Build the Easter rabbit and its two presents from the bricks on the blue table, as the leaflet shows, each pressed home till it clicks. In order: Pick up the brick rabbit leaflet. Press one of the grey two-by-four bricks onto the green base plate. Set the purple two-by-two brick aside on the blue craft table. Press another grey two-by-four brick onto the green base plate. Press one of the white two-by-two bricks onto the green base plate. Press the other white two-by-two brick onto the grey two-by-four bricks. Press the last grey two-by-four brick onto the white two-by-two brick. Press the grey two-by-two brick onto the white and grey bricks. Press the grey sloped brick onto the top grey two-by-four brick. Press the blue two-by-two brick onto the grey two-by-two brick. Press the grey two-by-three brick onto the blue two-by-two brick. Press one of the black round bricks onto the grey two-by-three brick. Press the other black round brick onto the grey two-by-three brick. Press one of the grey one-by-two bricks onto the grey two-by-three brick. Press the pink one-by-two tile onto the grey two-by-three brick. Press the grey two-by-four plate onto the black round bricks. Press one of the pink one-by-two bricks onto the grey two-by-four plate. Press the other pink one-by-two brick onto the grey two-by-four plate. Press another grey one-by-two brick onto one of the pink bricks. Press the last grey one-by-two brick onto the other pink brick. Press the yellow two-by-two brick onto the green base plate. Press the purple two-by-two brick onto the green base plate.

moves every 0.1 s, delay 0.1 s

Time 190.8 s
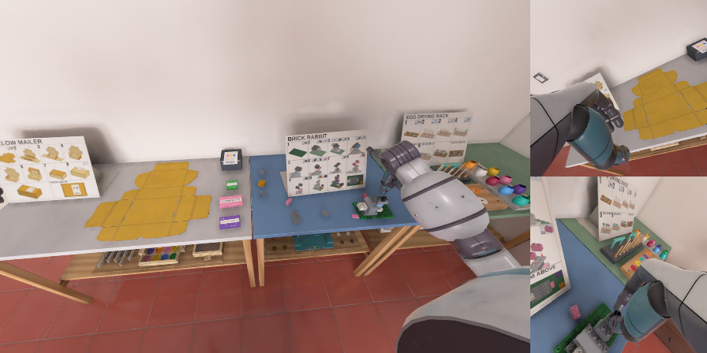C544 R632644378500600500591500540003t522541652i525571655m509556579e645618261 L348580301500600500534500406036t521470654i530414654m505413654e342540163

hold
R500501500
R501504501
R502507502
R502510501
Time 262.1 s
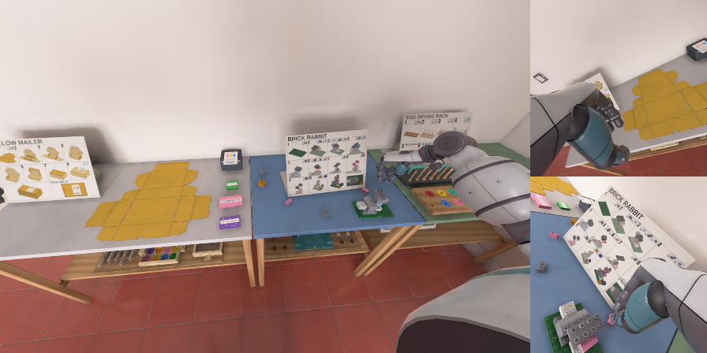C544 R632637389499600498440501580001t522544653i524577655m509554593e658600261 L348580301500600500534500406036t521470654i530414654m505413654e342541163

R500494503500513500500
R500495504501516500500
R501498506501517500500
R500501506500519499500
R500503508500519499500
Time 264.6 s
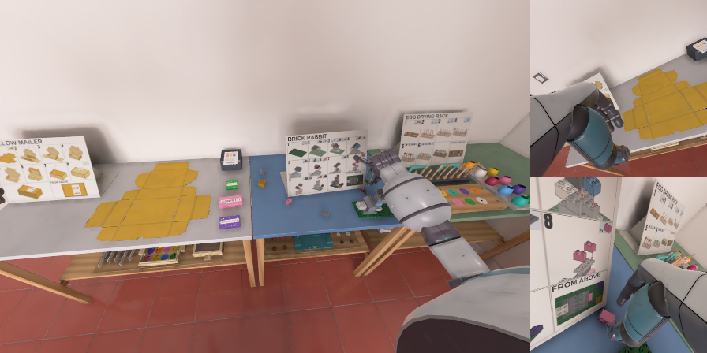C544 R633666403500600500575501566020t521530653i522586655m509554593e633625273 L348580301500600500534500406036t521470654i530414654m505413654e342541163

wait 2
R500500500
hold
R500501500
R499503501500498500500
R498507502499497500500
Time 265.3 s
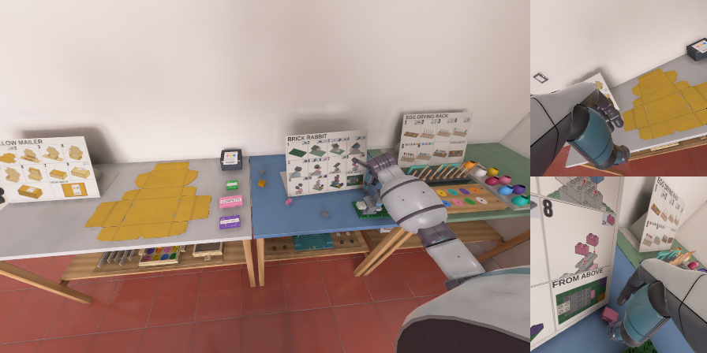C544 R633668403500600500576500565020t521530653i522586655m509554593e632626273 L348580301500600500534500406036t521470654i530414654m505413654e342541163

R498511502
R499512502500499500500t500503500i500497500
R500512501t500506500i500495500
R500509500i501495500
Rt500505500i501494500
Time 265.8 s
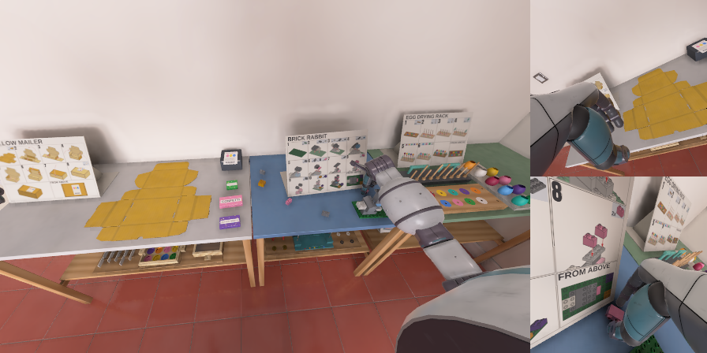C544 R632673404500600499574501568014t521534653i523583655m509554593e631627273 L348580301500600500534500406036t521470654i530414654m505413654e342541163

R499503499t500504500i501495500
Rt500504500i501494500
Rt500504500i501494500
Rt500501499i500496499
Rt501511497i502487496m500500498
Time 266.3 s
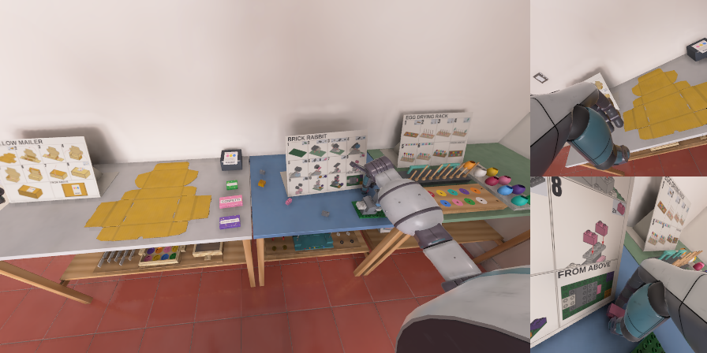C544 R632673404500600500574500567007t521539654i523579656m509554593e631627273 L348581301500600500534500406036t521470654i530414654m505413654e342541164

Rt502521493i504478492m500499496
Rt503526491i505474490
R499502500m500500496
R499496500t503525491m500500496e504496501
R499489500500499500500m500500496
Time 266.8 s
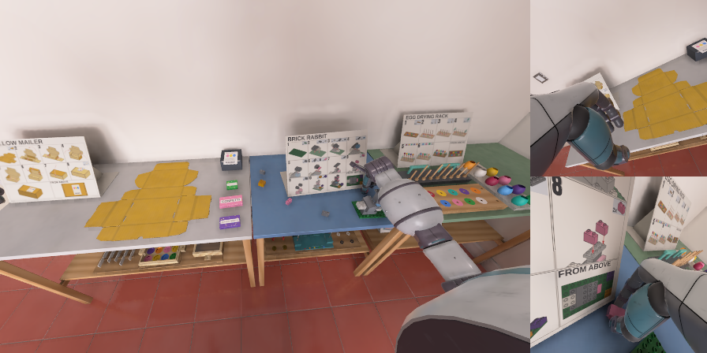C544 R632673404500600499574500567003t521541653i526575655m509554588e631627273 L348580301500600500534500406036t521470654i530414654m505413654e342541164

R495479498500497500500m500500496
R489473494500495500500
R477473488500493500500t505525491m500500496
R465480482500491500500
R455489478499490500500t506525491i501477491m500501497
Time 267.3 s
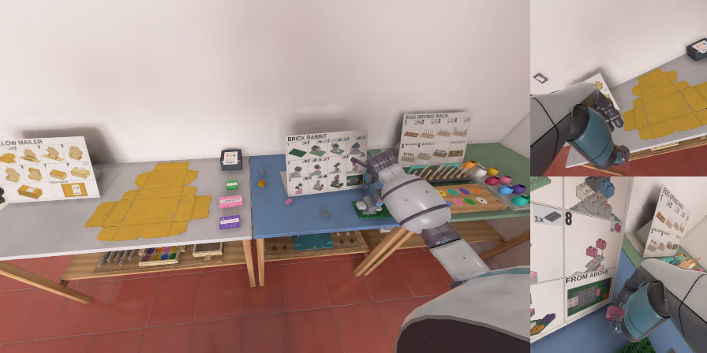C544 R626663401500600500568500573003t520541653i527575654m509554582e635625270 L348580301500600500534500406036t521470654i530414654m505413654e342541163

R450496476499490500500e500506487
R448501475499490501500e499507487
R448502475499490501500t506526491m500501498e497508488
R448502475499490501500e495508490
R447501475500490501500e494508491
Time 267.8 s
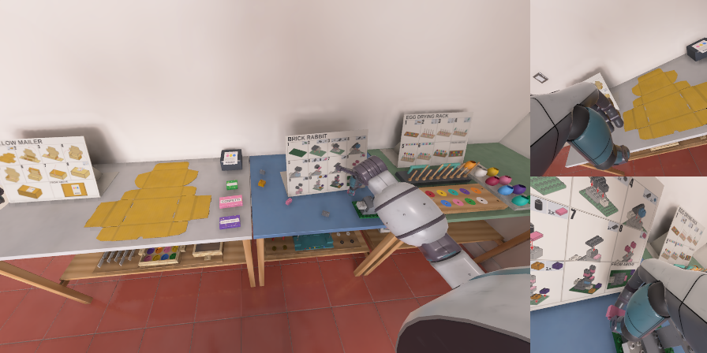C544 R601661389501600500555500584004t522541653i524575654m509555579e634628263 L348580301500600500534500406036t521470654i530414654m505413654e342540163

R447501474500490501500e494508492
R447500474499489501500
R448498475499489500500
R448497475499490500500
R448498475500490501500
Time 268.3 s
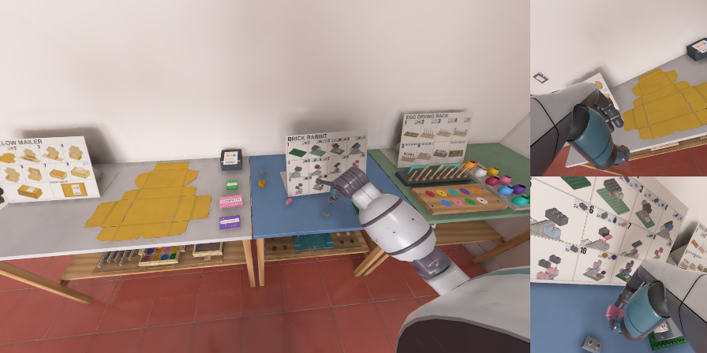C544 R575661376501600500539500592004t522541653i524575654m509556578e630633260 L348580301500600500534500406036t521470654i530414654m505413654e342541163

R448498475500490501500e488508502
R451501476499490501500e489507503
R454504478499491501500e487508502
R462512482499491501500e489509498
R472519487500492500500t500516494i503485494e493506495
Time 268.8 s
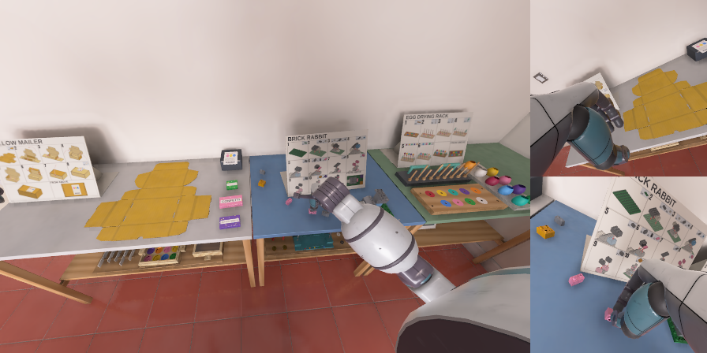C544 R550661364500600499523500597000t524551650i525565651m509556578e624637261 L348580301500600500534500406036t521470654i530414654m505413654e342541163

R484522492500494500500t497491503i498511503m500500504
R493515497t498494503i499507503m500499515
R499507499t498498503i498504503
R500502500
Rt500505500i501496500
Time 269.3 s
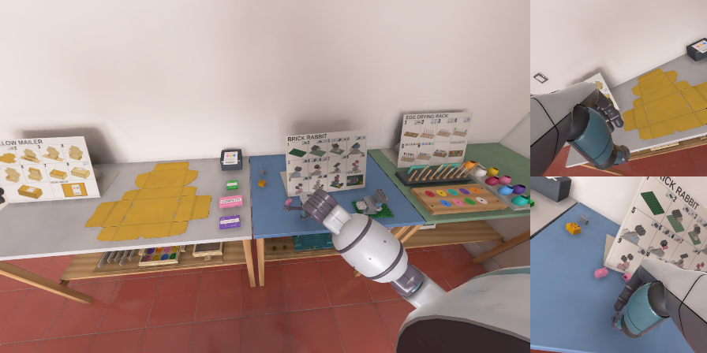C544 R545668361501600500517500599000t521546654i524572655m509554592e623638258 L348580301500600500534500406036t521470654i530414654m505413654e342541163

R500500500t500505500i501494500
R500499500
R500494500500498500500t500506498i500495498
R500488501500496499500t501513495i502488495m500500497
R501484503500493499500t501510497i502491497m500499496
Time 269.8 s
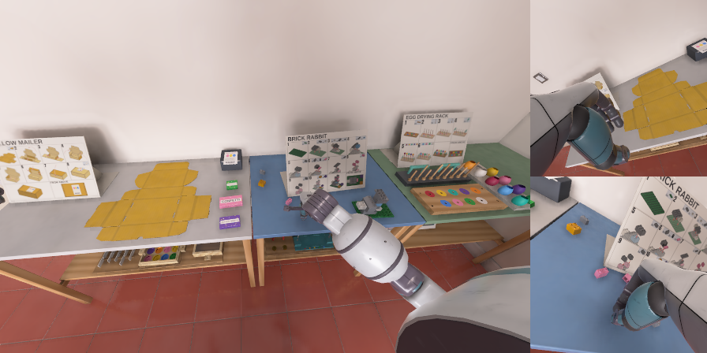C544 R545667361501600500515500599000t521551653i525567655m509554593e624637259 L348580301500600500534500406036t521470654i530414654m505413654e342541163

R502485505500490498500t501504499i501496499m500499496
R504486509500487498500t500502499m500500496
R505489513500485498500i500497499m500500496
R507493516500483498500m500500497
R507496518500482497500m500500498
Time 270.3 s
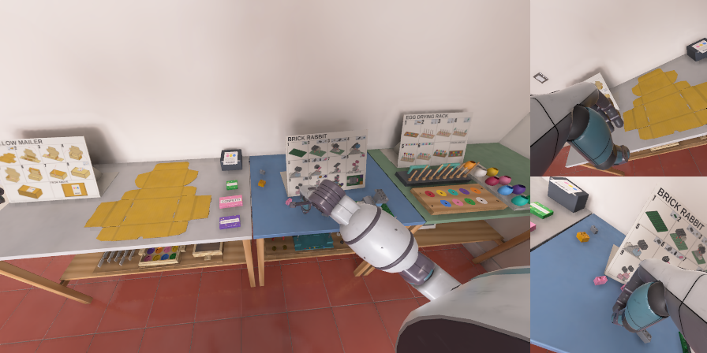C544 R546660365505600500495500600000t521551653i525567655m509554586e632629266 L348580301500600500534500406036t521470654i530414654m505413654e342541163

R507498519500481497500
R507499519500481498500
R508500518501481498500
R507499517501481498500
R507499517501481498500m500500501
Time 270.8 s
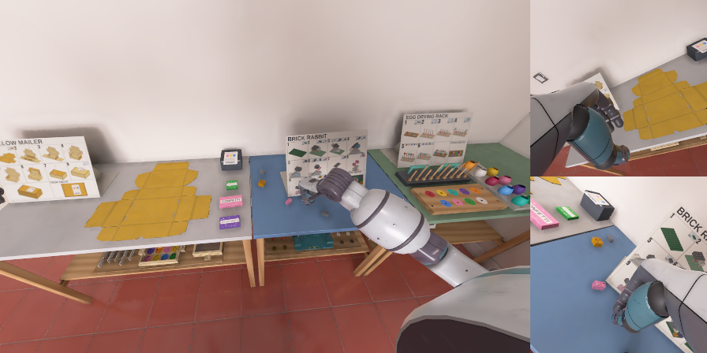C544 R550659374510599503463500593000t521551653i525567655m509554585e640618273 L348580301500600500534500406036t521470654i530414654m505413654e342541163

R507499517501481498500
R507499518501481498500
R508498518502481498500
R508499519502481499500i501498499
R508499518502481499500t501503498
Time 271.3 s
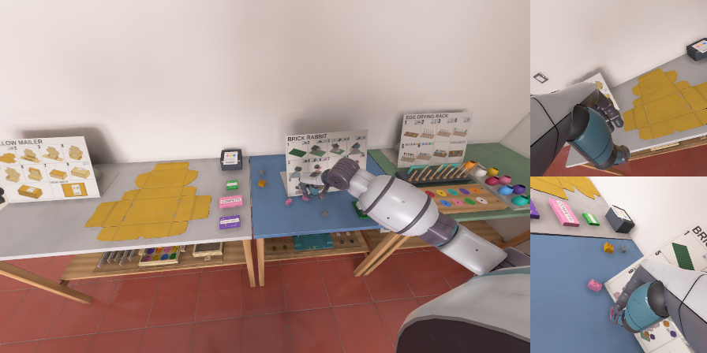C544 R553658383512599509435501576000t521551653i525567655m509554586e645607280 L348580301500600500534500406036t521470654i530414654m505413654e342541163

R507501517502482499500
R506504514502483499500t500502499
R505507510502486499500
R503509506501488499500
R501511502501492500500
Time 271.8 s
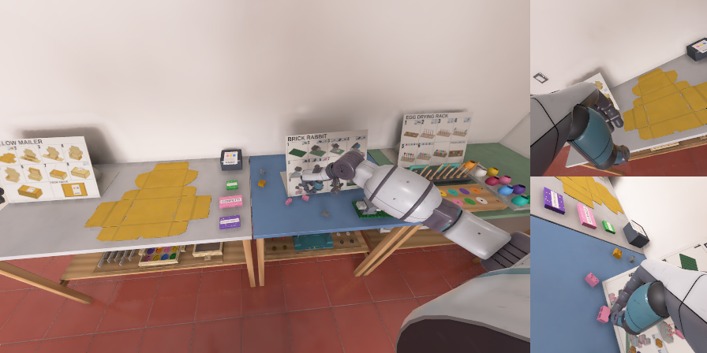C544 R556660391511598516416500554000t521551652i526567655m509554586e646602285 L348580301500600500534500406036t521470654i530414654m505413654e342541163

R501512501501495500500
R500509500
hold
hold
hold
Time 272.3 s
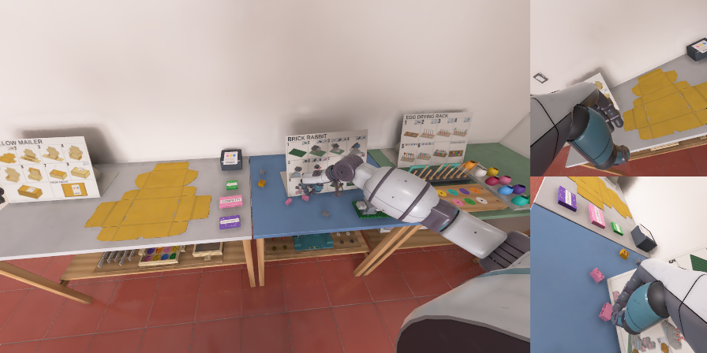C544 R556664391510598517413500549000t521551652i526567655m509554586e646603285 L348580301500600500534500406036t521470654i530414654m505413654e342541163

R499506502499500500500
R499512503
R499514502
R500510501
R500507500
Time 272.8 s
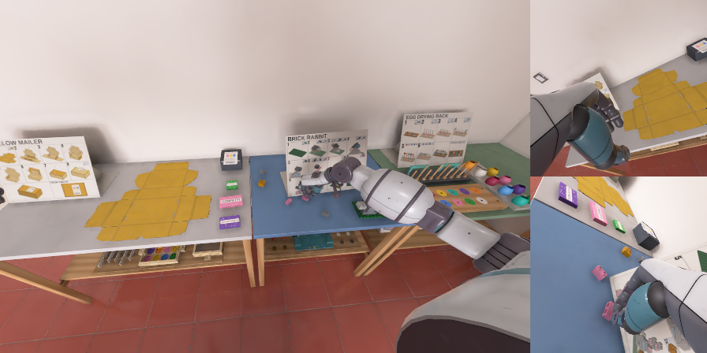C544 R556668392510598516413501548000t521551652i526567655m509554586e644605285 L348580301500600500534500406036t521470654i530414654m505413654e342541163

R500505500
hold
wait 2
Ri500498500
hold
R500502499500501500500
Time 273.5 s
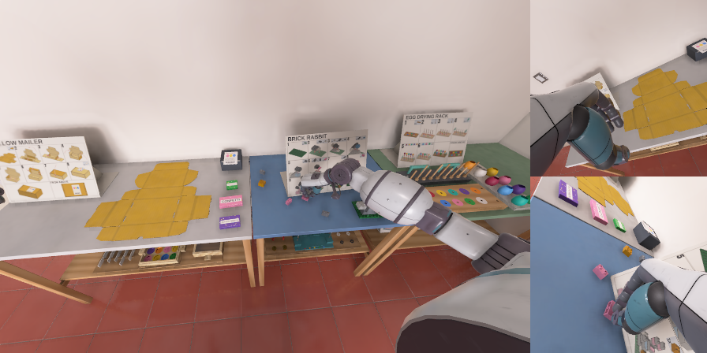C544 R556669392510598517413500549000t521550653i525567655m509554586e644605285 L348580301500600500534500406036t521470654i530414654m505413654e342541163

R499502497
R498502494500501500500
R496502490500502500500
R495502485499505500500
R494502481499507500500
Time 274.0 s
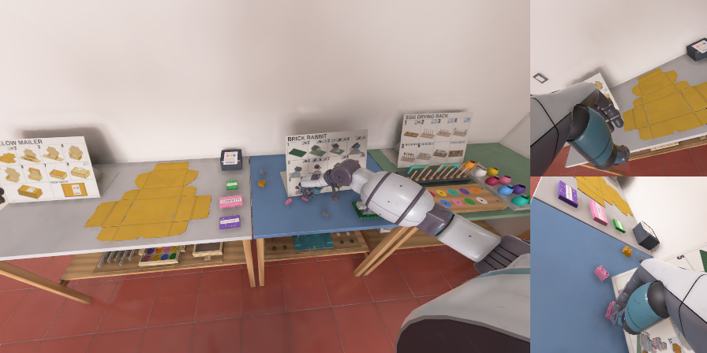C544 R555669390510598517414500551000t521550653i525567655m509554586e645606283 L348580301500600500534500406036t521470654i530414654m505413654e342541163

R493500479500509500500
R492500477500511500500
R490500475500513500500
R490500475500515500500
R491499477500515500500
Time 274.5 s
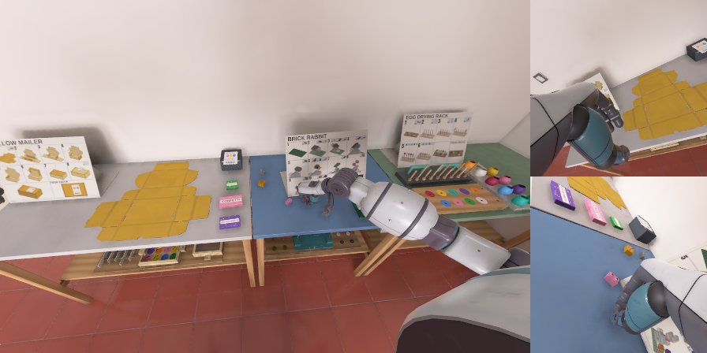C544 R551669378512598514425500566000t521550653i525567655m509554586e645611275 L348580301500600500534500406036t521470654i530414654m505413654e342541163

R492500479500515499500
R492500481500514499500
R493501483500513500500
R495500488500510500500
R496500492500506499500
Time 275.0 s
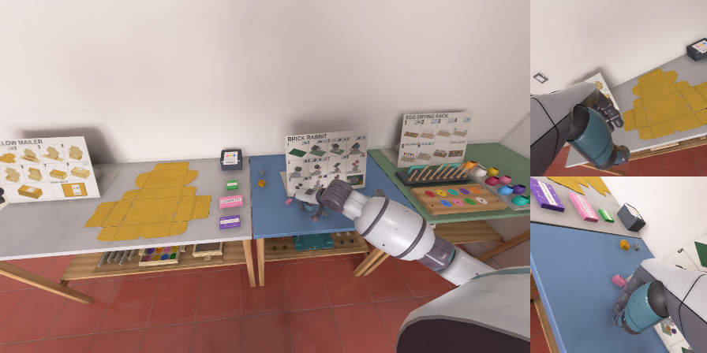C544 R548669368515598511443500582000t521550653i525567655m509554586e641620267 L348580301500600500534500406036t521470654i530414654m505413654e342541163

R498499496500503499500
R499497498
R500494499i500499499
R500489500t501498500i500502500m500500503
R500484500t500495500i499505500m500500506
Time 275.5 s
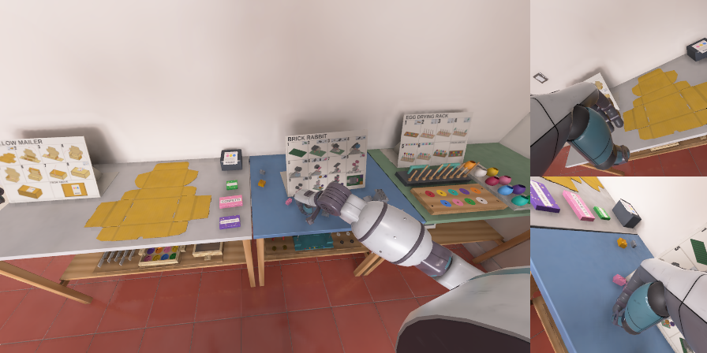C544 R547668366516598510447500585000t521550653i525567655m509554586e641620267 L348580301500600500534500406036t521470654i530414654m505413654e342541163

R500479500t500490500i499508500m500500507
R500482500
R500490500t500495500
hold
hold
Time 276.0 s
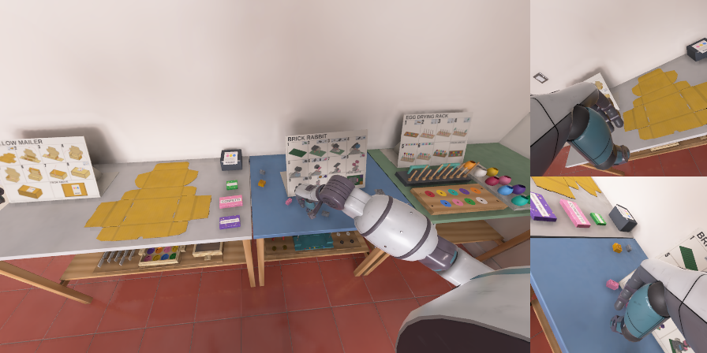C544 R547660366516598510447500585004t521541653i524576655m509554593e642618269 L348580301500600500534500406036t521470654i530414654m505413654e342541163

Ri500499500
R501499500t500497501i499502500
R501494502500498500500t501494501i499506500
R501489504500496500500t501491501i499509500
R503490510500493501500t500489500i498511500
R504495515499490501500i499508500
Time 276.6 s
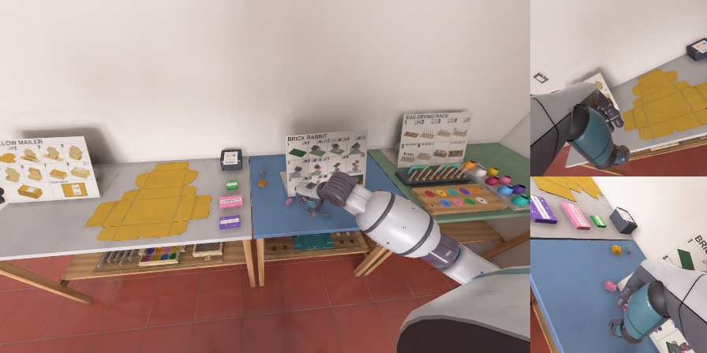C544 R547657368516598511442500582017t522532654i523584655m509554593e643615271 L348580301500600500534500406036t521470654i530414654m505413654e342541163

R507500522499487501500
R508504526499485501500t500499500
R510506529499484501500
R509506531499483501500
R509505530499484502500
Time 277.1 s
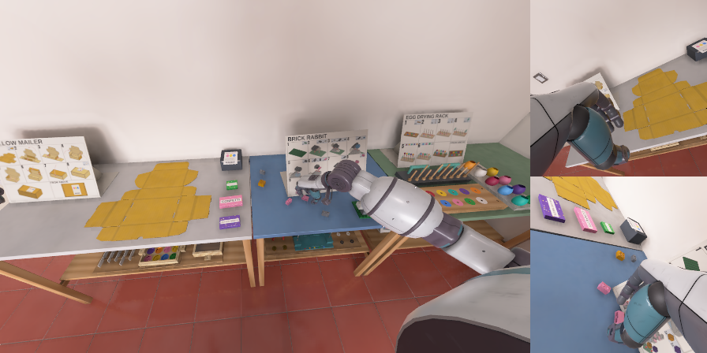C544 R551659381512598513423501564024t521528653i522589655m509554593e646607280 L348580301500600500534500406036t521470654i530414654m505413654e342541163

R508507527499485502500
R507512521499488501500
R505517515499490501500
R502519507499494501500
R501516503500497500500
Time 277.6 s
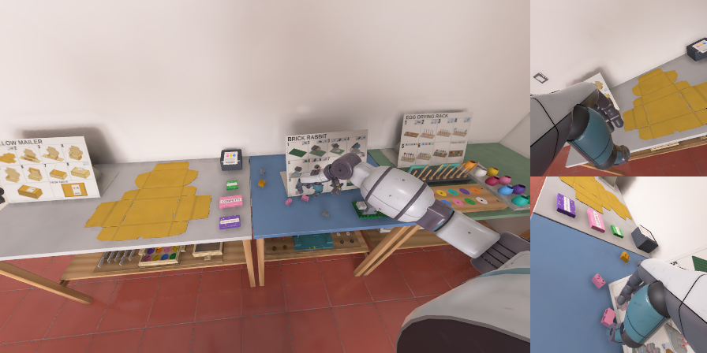C544 R553665391507599512412500548024t521528653i522589655m509554593e643606286 L348580301500600500534500406036t521470654i530414654m505413654e342541163

R500510500
hold
hold
hold
R499502501
R498506502500501501500
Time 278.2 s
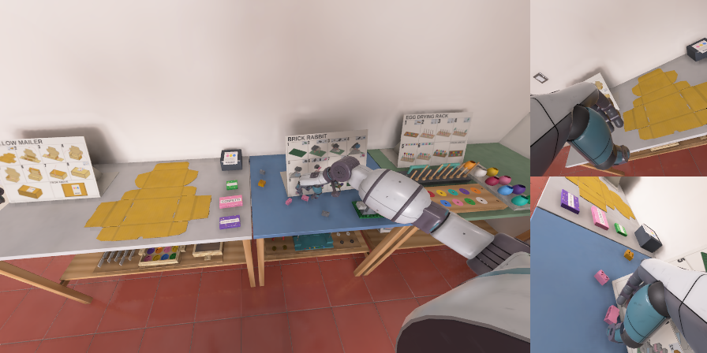C544 R553668391508599513412501547024t521528653i522589655m509554593e642607286 L348580301500600500534500406036t521470654i530414654m505413654e342541163

R498510502
R499512502t500503500i500498500
R499511501t500506500i500494500
R499509500t500509500i501491500
R500505500t500511500i501489500
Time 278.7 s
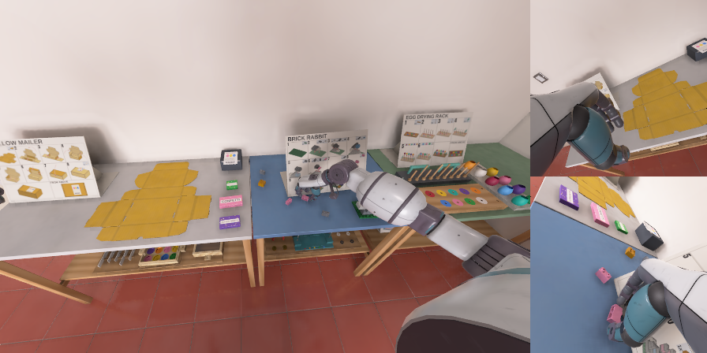C544 R553672391507599513412500548018t521532653i522585655m509554593e640609285 L348580301500600500534500406036t521470654i530414654m505413654e342541163

R500502500t500499500i500497500
Rt501505498i501494498m500500499
Rt501511496i502488496m500499496
R501502500t502517495i503484495
Rm500500496
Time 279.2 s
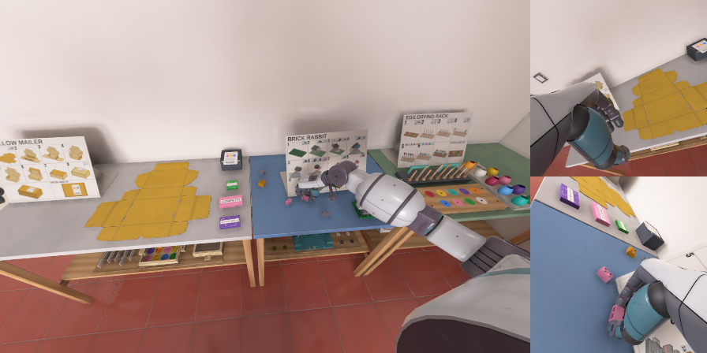C544 R553673392507599513412500548013t521534653i523581655m509554591e640610285 L348580301500600500534500406036t521470654i530414654m505413654e342541163

Ri503484495m500500496
Rm500500496
Rm500500496
R500501499
R500500498i502484496m500500496
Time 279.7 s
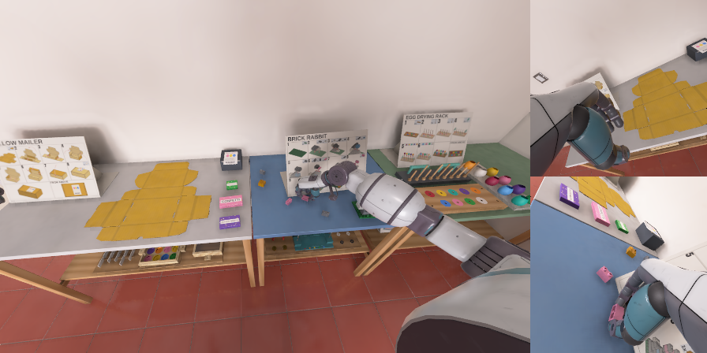C544 R553673392506599513412499548012t521535653i524581654m509554585e640610285 L348580301500600500534500406036t521470654i530414654m505413654e342541163

R499499495500502499500
R498499492500505500500m500500497
R496499488500508500500t502513497i501486496m500501497
R496500486500510500500t501508499i500491498
R494499484500512500500t501506499i500493499m500502498
